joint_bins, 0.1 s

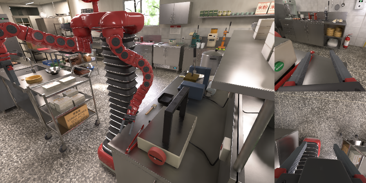R joints -47 37 29 5 -21 -40 -19, 655 -168 437, 0 0 -100, 0 -100 0, 80. L joints -36 -20 18 24 -74 -21 -29, 358 417 83, 91 33 -23, 37 -92 11, 56. Torso joints 877. Camera 856 873 747, -73 -50 -47, -56 83 -3

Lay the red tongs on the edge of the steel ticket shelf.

128 128 128 128 128 128 128 255 125 126 126 127 117 129 134 179 128
